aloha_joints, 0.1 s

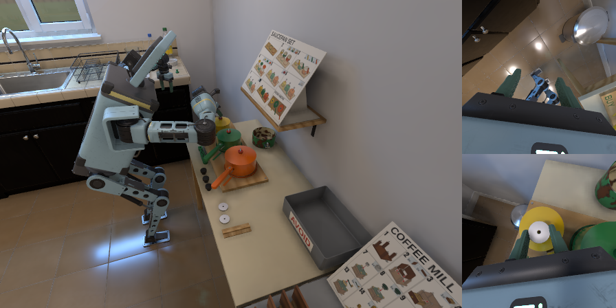R joints 118 22 -79 109 -121 80 56, 553 8 907, 51 29 -81, 50 -87 1, 40. L joints 126 99 -71 136 106 -106 -100, 300 424 935, -1 0 -100, 66 -75 -1, 70. Torso joints 311. Base. Camera 230 -1246 1602, 24 75 -62, 95 -31 -1
[2.200, 1.730, -1.236, 2.371, 1.850, -1.851, -1.740, 0.64, 2.065, 0.393, -1.381, 1.910, -2.120, 1.396, 0.986, 0.36, 0.311, 0.000, 0.000, 0.000]

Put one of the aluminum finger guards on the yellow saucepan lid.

[2.200, 1.730, -1.237, 2.371, 1.850, -1.851, -1.740, 0.64, 2.064, 0.383, -1.382, 1.888, -2.123, 1.388, 0.976, 0.27, 0.311, 0.000, 0.000, 0.000]
